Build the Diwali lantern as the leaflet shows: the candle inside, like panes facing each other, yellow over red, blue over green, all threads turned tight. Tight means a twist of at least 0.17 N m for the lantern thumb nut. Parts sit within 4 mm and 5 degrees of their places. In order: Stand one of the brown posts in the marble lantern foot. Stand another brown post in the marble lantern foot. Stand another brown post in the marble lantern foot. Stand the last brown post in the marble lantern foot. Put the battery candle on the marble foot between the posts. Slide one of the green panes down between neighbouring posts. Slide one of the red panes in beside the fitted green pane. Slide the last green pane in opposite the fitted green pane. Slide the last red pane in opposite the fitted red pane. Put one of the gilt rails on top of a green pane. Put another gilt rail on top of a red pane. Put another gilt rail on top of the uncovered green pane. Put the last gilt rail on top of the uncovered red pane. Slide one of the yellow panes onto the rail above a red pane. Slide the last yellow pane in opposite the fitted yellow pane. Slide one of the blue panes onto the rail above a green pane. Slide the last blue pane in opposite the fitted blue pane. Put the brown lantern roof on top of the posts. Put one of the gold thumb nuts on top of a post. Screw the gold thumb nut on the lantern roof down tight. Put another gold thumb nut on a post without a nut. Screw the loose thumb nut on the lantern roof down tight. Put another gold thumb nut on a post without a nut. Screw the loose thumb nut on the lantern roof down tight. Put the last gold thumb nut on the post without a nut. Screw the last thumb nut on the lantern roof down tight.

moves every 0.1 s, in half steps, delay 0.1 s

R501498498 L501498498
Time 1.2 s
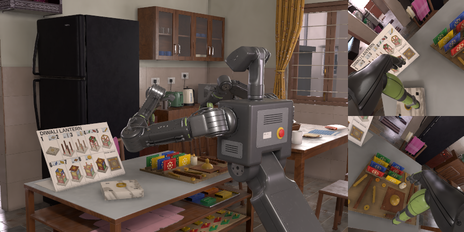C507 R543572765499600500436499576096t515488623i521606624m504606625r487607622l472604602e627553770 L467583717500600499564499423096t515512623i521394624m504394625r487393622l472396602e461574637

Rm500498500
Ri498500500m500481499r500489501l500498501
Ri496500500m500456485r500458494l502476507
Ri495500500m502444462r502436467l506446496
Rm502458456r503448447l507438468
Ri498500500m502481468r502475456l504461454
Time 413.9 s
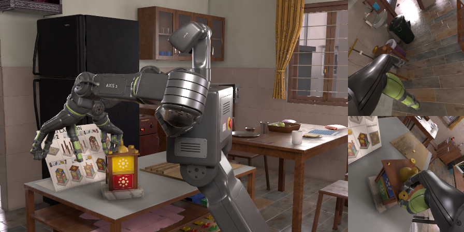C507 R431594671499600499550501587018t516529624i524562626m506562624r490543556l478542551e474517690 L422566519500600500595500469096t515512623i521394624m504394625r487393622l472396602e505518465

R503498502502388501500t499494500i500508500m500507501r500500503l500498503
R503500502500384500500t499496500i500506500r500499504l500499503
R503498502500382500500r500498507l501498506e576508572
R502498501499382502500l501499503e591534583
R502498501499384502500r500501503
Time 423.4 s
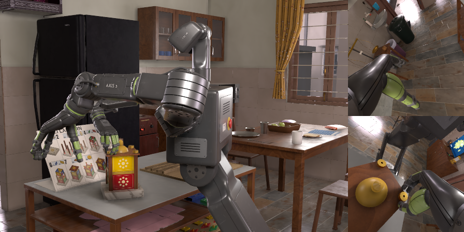C507 R431594671499600498575500434031t515524624i524570625m506570625r490541566l479539560e481537703 L422566519500600500595500469096t515512623i521394624m504394625r487393622l472396602e505518465

R502500504e491494491
R502500504e500494497
Re500492497
hold
hold
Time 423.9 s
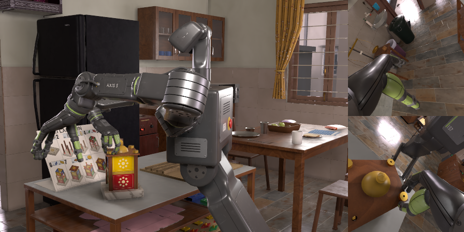C507 R431594672499600499585500448031t515524624i524570625m506570625r490541566l479539560e478536700 L422566519500600500595500469096t515512623i521394624m504394625r487393622l472396602e505519465

hold
hold
hold
R505500504
hold
hold
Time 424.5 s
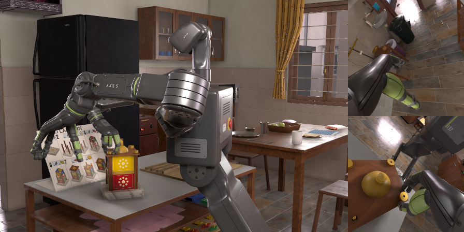C507 R431594672499600500585500447031t515524624i524570625m506570625r490541566l479539560e478535700 L422566519500600500595500469096t515512623i521394624m504394625r487393622l472396602e505519465

R503498502500508500500t500502500i500497500m500499500
R502498504500514500500t500510500i500495500m500491500
R502498504500522500500i500495500
R502498501499534502500t500501500i500494500m500496500
R502498501499556502500t500499500i500497500
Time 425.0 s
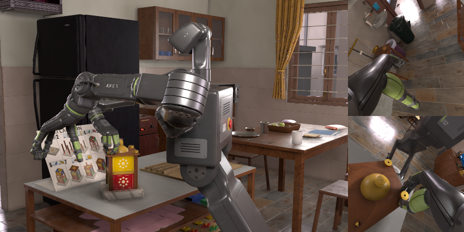C507 R431594672500600500577500437020t515530625i524565625m506564626r490541566l479539560e480536701 L422566519500600500595500469096t515512623i521394624m504394625r487393622l472396602e505519465

R502498504500582500500t501505498i499498499m500497498r500500499l500501499e550502544
R502498504500600500500t501513497i499496498m500494498r500500497l500500498
R503498502499612502500t502516496i499494498m500492497l501500497e585490557
R503498502499616502500t501514496r500500497l501500497
R503498502499610502500m499491496r500500497
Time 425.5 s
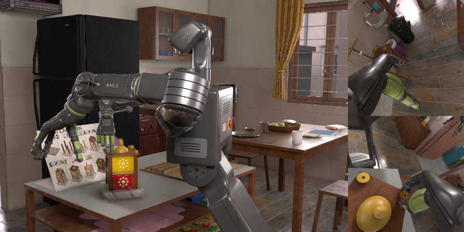C507 R431594672500600500502500400016t515532624i524562625m506565625r490540564l479539557e495535713 L422566519500600500595500469096t515512623i521394624m504394625r487393622l472396602e505518465

R502498501499580502500r500500497l500500498
R502496501499546502500r500500497l500500498e538484513
R502496501499530502500t501510497m500492497r500500497l500500498
R500498500500526500500t501508498i499497499m500493498l500501498
R502498501500526500500r500501497l500501498
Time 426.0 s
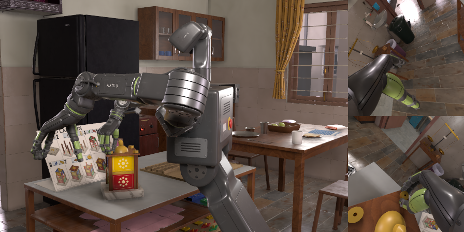C507 R431594672499600499448499415016t515532624i524562625m506564625r490540559l479539554e510532720 L422566519500600500595500469096t515512623i521394624m504394625r487393622l472396602e505518465

R502496501502528501500
R502498501502528501500t500509498l500501499e512482501
R502498501499526502500r500501499l500501499
R502498501500532500500
R503498502500546500500r500501499l500501499e514470498
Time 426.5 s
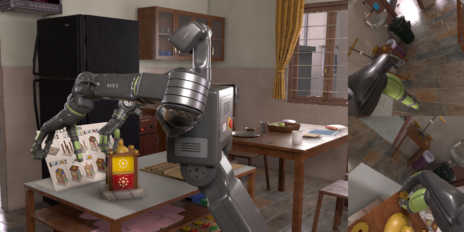C507 R431594672499600499428499431017t515531624i524562625m506564625r490542557l478541552e514529721 L422566519500600500595500469096t515512623i521394624m504394625r487393622l472396602e505518465

R503498502500556500500r500501499
R503498502500558500500t500509497e506492499
R502500501501562498500t500508497e505518506
R502500501500568500500e496530505
R500498503500572500500t500509497
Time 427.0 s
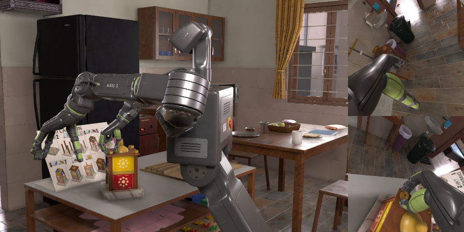C507 R431594672500600500403500477017t515531624i524562625m506564625r490543556l478542551e516526721 L422566519500600500595500469096t515512623i521394624m504394625r487393622l472396602e505518465

R500498503500580500500t500511497i499495499m500491497
R502498501500592500500t500510497m500492497
R502498501500602500500t500511497
R502498501500610500500t500513496i499495498m500491496e406490456
R503498502500616500500
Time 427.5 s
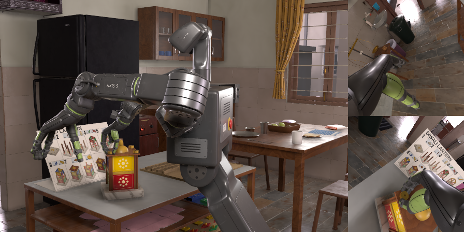C507 R431594672499600499418500557017t515531624i524562625m506564625r490543556l478542551e504528717 L422566519500600500595500469096t515512623i521394624m504394625r487393622l472396602e505519465

R503498502501618498500e404498438
R503500502501618498500e415488433
R503500502501616498500e427466427
R503498502501616498500e441456428
R503498502501616498500e452462433
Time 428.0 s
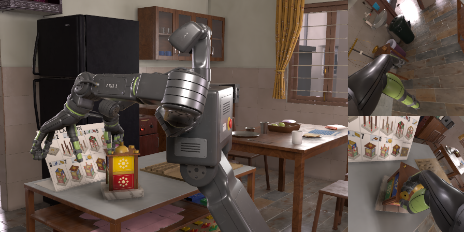C507 R431594672499600499513501599016t514531624i523562624m506564625r490543556l478542551e481524700 L422566519500600500595500469096t515512623i521394624m504394625r487393622l472396602e505518465

R503498502500606500500e465484453
R502496501500562500500
R504498501500520500500
Rt501511497i500497499m499492497
Rt501509498i500499500m500493498
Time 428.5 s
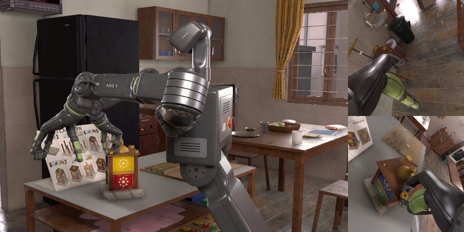C507 R431594672499600500568501573016t514531624i523562624m506564625r490543556l478542551e473520690 L422566519500600500595500469096t515512623i521394624m504394625r487393622l472396602e505518465

hold
R502498501500498500500t500506499m500495499
R502498501500488500500t500502499i500499499m499498499
R502498501500472500500t500499500i500501500m499501500
R503498502500444500500t500497500i500503500m500503500
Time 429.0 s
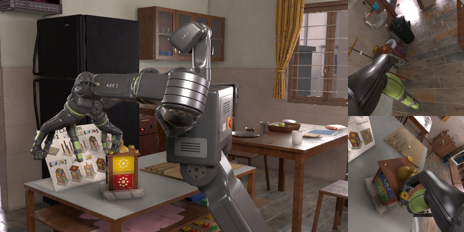C507 R431594672499600500563501578018t514530624i524562625m506564626r490543556l478542551e474520691 L422566519500600500595500469096t515512623i521394624m504394625r487393622l472396602e505518465

R503498502500416500500t500496500i500505500m500505499
R503498502499396502500i500504500e538472530
R503498502499388502500
R504498501500384500500t500498500i500501500m500501500r500498502l500499501
R504498501500382500500i500502500r500497503l501497503
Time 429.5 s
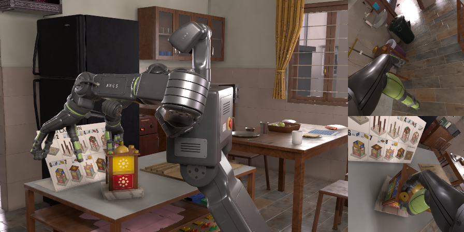C507 R431594672499600499480501598027t514526624i524567625m506569625r490543556l478542551e482514698 L422566519500600500595500469096t515512623i521394624m504394625r487393622l472396602e505518465

R502498501499382502500r500499506l501498505e590520573
R502498501499384502500i500502501r500500504
R503498502499392502500r500500503l500500502
R502498504499398502500t501499500r500500502l500500502e582514540
R500498503499414502500r500500502
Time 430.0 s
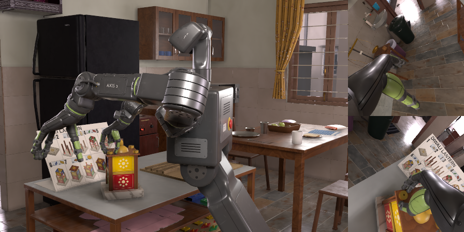C507 R432594672500600500404500529030t514525624i524570626m506569625r490540562l478539556e505519715 L422566519500600500595500469096t515512623i521394624m504394625r487393622l472396602e505519465

R499498502499432502500r500500502
R499500502500440500500r500500502l500500502
R498498503500442500500r500500502
R499498504499444502500e513520509
R500498503499444502500l501500501e509546514
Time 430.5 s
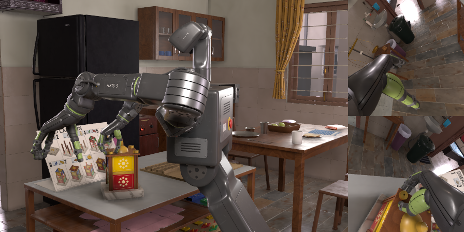C507 R431594672500600500406500467031t515524624i524570626m506569625r490540565l478539558e514519718 L422566519500600500595500469096t515512623i521394624m504394625r487393622l472396602e505518465

R502498501500442500500e499556512
R502498501500442500500
R502498501500436500500
R500498500500422500500
R500500500499412502500
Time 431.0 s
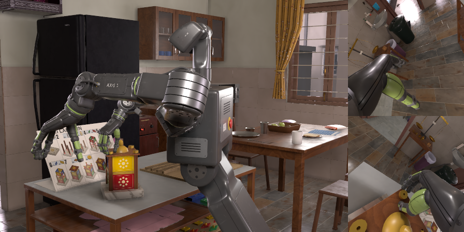C507 R431593673500600500438500421031t515524624i524570626m506569625r490541566l479539559e513530721 L422566519500600500595500469096t515512623i521394624m504394625r487393622l472396602e505518465

R501500498499402502500e432518475
R501498498500390500500
R501496498500382500500e402510448
R501500498500382500500
R501500498502382501500e409500434
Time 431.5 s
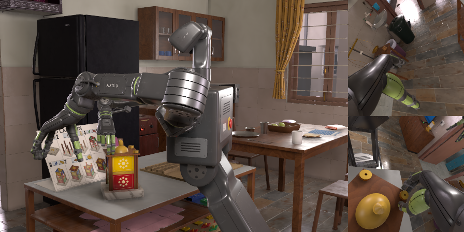C507 R431594672499600499532499405031t515524624i524570626m506569625r490541566l479539559e494536713 L422566519500600500595500469096t515512623i521394624m504394625r487393622l472396602e505518465

R503498500503384500500
R503496502503420500500
R503498502503468500500
hold
hold
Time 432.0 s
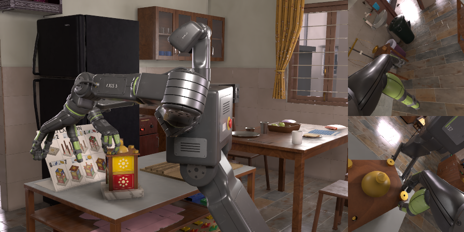C507 R431594672500600499585500447031t515524624i524570626m506569625r490541566l479539559e478536700 L422566519500600500595500469096t515512623i521394624m504394625r487393622l472396602e506518465

R503500502502506501500t500503501i500496500m501498501
R502500501502514501500t500509501i500494500m501491501
R502500501500522500500t500504500i500494500m500496500e509498509
R502498501500534500500t500506500i500494500m500494500
R503498502500558500500t500504499i499498500m500497499
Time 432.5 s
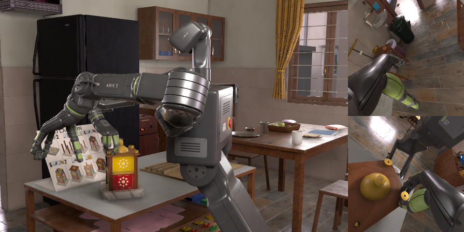C507 R431594672500600500578500437020t515529625i524564626m506565626r490541566l479539559e480536702 L422566519500600500595500469096t515512623i521394624m504394625r487393622l472396602e505518465

R503498502500582500500t501510497i499496498m500495498r500500498l500500499e554496544
R503498502499600502500t502515495i499494497m499492496r500500497l500500497
R503498502499612502500t502516495
R503498502499616502500i499493498m500492497r500500497e597486553
R503496502499614502500m500492497r500500497l501501498
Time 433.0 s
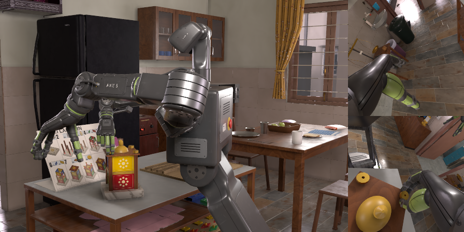C507 R431594672500600500503500400016t514532624i524562625m506563625r491540563l479539556e495536714 L422566519500600500595500469096t515512623i521394624m504394625r487393622l472396602e505519465

R503496502499602502500l501501498
R503496500499588502500r499500497l501501498e559474518
R500496500499580502500t503514496l500500498
R502496501499572502500r500501497l500500498e530460502
R503496500499564502500
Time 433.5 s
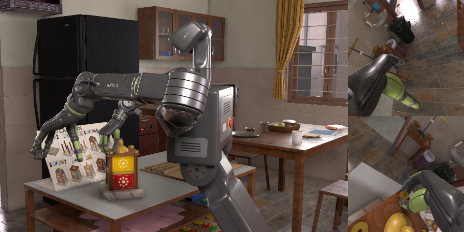C507 R431594672499600499426499433016t515532624i524562625m506563625r490540559l479540553e514529721 L422566519500600500595500469096t515512623i521394624m504394625r487393622l472396602e505518465

R503498500500560500500i498492498r500501498l500501498e507482497
R503498500501560498500e503508502
R503498500501566498500e495530504
R502498501500572500500r499501499l500501499
R500498503499576502500
